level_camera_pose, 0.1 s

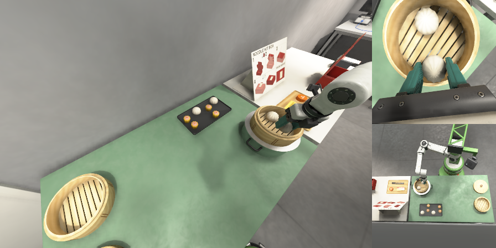R 410 405 308, 4 97 24, 99 0 -15, 47. Base. Head -24 52. Camera 577, 0 79 61, 100 0 0
R602601327504597524599500485047 B500500500 E500500

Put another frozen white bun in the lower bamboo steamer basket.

R603608327504597524599500485046 E501500
